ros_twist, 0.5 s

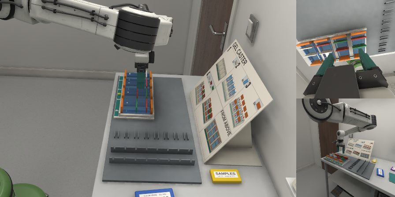R 686 166 130, 0 -1 -100, 0 -100 1, 80. Base. Camera 686 -802 707, 3 82 -57, 100 0 5

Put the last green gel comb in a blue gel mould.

twist: {linear: {x: 0.003, y: 0.022, z: 0.054}, angular: {x: 0.01, y: -0.01, z: 0.00}}
gripper: {position: 0.080}
cmd_vel: {linear: {x: 0.000, y: 0.000}, angular: {z: 0.000}}
